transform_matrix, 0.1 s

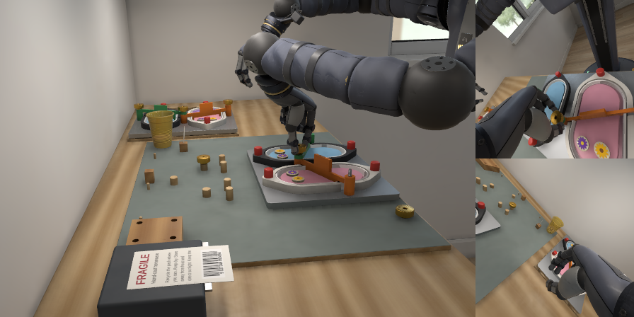R 519 -370 146, 1 0 -100, 97 26 1, 18, tips 15 31 124, 23 64 125, 6 63 125, -10 41 66, -21 39 60. L 478 9 76, 1 -1 -100, 70 71 0, 12, tips 16 -28 124, 16 -65 125, 7 -45 63, -10 -43 56, -22 -42 50. Base. Camera 682 869 360, -8 -94 -33, -99 10 -3
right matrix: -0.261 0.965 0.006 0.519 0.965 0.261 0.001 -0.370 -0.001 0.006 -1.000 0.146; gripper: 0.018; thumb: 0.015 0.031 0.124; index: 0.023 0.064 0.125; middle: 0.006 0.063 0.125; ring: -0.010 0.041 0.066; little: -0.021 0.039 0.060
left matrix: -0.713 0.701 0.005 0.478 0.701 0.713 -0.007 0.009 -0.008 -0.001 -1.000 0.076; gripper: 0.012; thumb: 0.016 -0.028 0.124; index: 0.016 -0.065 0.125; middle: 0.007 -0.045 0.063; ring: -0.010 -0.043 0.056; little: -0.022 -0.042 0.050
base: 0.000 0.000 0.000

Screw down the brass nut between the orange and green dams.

right matrix: -0.261 0.965 0.006 0.519 0.965 0.261 0.001 -0.370 0.000 0.006 -1.000 0.146
left matrix: -0.719 0.695 -0.001 0.478 0.695 0.719 0.000 0.009 0.001 -0.001 -1.000 0.076; gripper: 0.000; thumb: 0.013 -0.038 0.121; index: 0.017 -0.054 0.122; little: -0.022 -0.042 0.051
